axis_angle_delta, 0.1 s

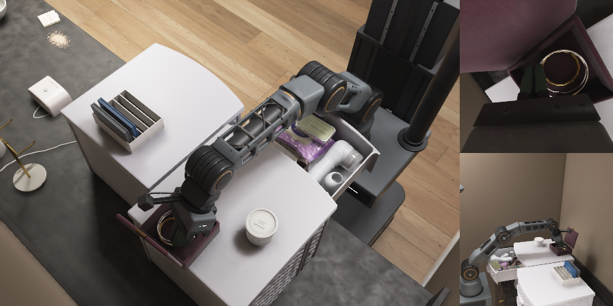R 706 -19 340, 50 -1 -87, -36 -92 -19, 3. Camera 932 336 1287, -40 -37 -84, -68 74 -1

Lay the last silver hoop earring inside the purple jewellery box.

position: 0.0 0.0 -0.5; gripper: 1.8
